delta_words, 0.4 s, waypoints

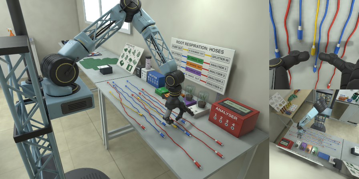R 244 620 848, 9 99 -4, 83 -5 55, 22, tips 0 -24 158, 30 125 157, 0 22 160, -30 125 157. Base. Camera 659, 0 43 90, 100 0 0

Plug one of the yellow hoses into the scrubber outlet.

R right 2 down 10 near 6 cw 3 close 1t500500500i500499500m500500500r500499501 B500500500
